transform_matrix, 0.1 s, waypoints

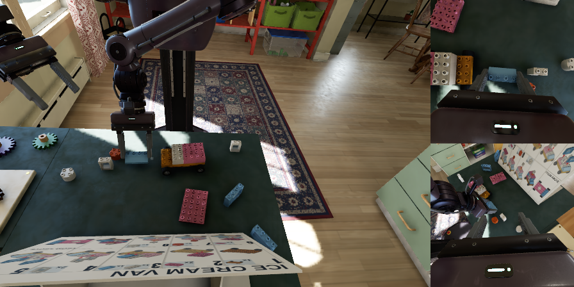R 491 -238 227, 35 62 -70, 87 -50 0, 70. L 499 -92 40, 50 3 -87, 6 -100 0, 62. Base. Camera 942 61 553, -69 12 -72, 6 99 10
right matrix: 0.351 0.868 0.352 0.491 0.611 -0.497 0.616 -0.238 0.710 -0.001 -0.704 0.227; gripper: 0.070
left matrix: 0.866 0.060 0.497 0.499 0.051 -0.998 0.032 -0.092 0.498 -0.002 -0.867 0.040; gripper: 0.062
base: 0.000 0.000 0.000

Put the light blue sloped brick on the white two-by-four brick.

right matrix: 0.346 0.872 0.347 0.491 0.616 -0.490 0.617 -0.238 0.708 0.000 -0.707 0.227
left matrix: 0.856 -0.162 0.491 0.500 -0.138 -0.987 -0.085 -0.087 0.498 0.005 -0.867 0.059; gripper: 0.053
